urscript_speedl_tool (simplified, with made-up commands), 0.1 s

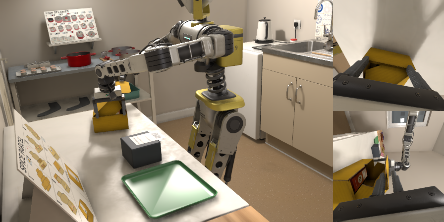R -244 417 1608, 18 0 -98, 19 -98 3, 18. L -274 499 1379, -4 97 22, -99 0 -17, 104. Base. Camera 1434, -2 34 94, 100 6 0

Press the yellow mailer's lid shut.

right: speedl(in_tool([-0.005, 0.011, -0.138, 0.16, 0.21, -0.11]), a=5)
right: rq_move(191)
left: speedl(in_tool([0.000, 0.000, 0.000, 0.00, 0.00, 0.00]), a=5)
left: rq_move(14)
set_base([0.000, 0.000, 0.00])
